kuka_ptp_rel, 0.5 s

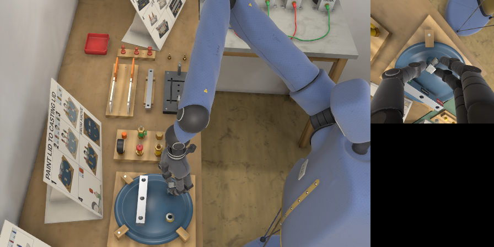R joints 126 19 -110 124 -64 24 54, 565 29 90, 0 1 -100, -78 63 0, 24, tips 0 -26 177, 15 27 180, -15 15 178. Torso joints 499. Base. Camera 467 826 1389, 6 -63 -77, -98 -19 7

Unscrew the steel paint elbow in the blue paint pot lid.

PTP_REL {A1 2.08, A2 -0.56, A3 -2.94, A4 -0.36, A5 3.19, A6 0.91, A7 -52.47}
GRIP(8.3)
SET_thumb({thumb_x 0.0, thumb_y 28.9, thumb_z -15.0})
SET_index({index_x 0.0, index_y -20.7, index_z -9.3})
SET_middle({middle_x 0.0, middle_y -19.5, middle_z -10.5})
